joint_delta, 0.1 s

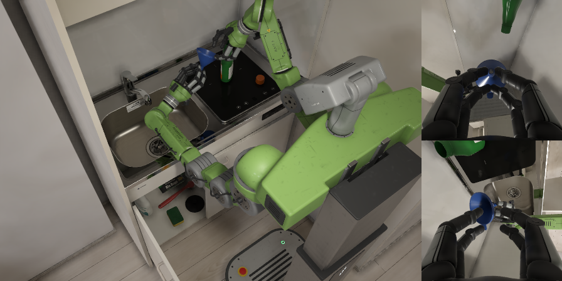R joints -6 28 80 38 136 149 -26, 630 -71 1030, 46 32 -83, -87 37 -33, 29, tips 19 -22 147, 18 23 147, -18 23 146, -18 -22 146. L joints 2 38 9 46 144 -97 -146, 681 -7 935, 17 -90 41, 99 15 -8, 8, tips 19 11 146, 18 -13 146, -18 -7 146, -18 4 146. Torso joints 635. Camera -276 593 2004, 49 -33 -81, -57 -82 -1

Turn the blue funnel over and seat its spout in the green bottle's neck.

R497504499500500500504501t500500500i500500500m500500500r500500500 L496506500498496505492492t500493497i500512496m500512495r500487494
